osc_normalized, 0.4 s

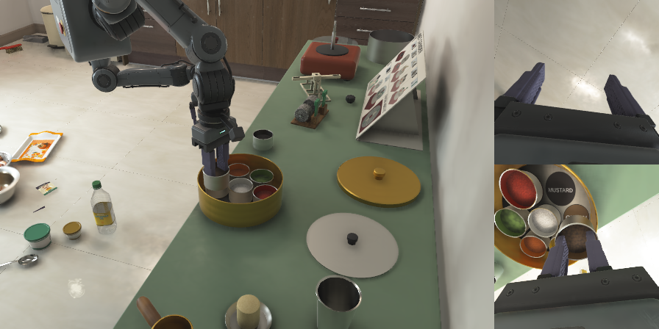R 98 -683 802, -1 0 -100, -95 -30 1, 30. L 386 3 536, 5 -16 -99, -89 44 -12, 94. Base. Camera -236 -1408 1352, 41 72 -56, 87 -50 0

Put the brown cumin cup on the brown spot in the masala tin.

[-0.001, -0.004, -0.237, 0.000, 0.000, 0.000, 0.30, 0.000, 0.000, 0.000, 0.000, 0.000, 0.000, -1.00, 0.000, 0.000, 0.000]
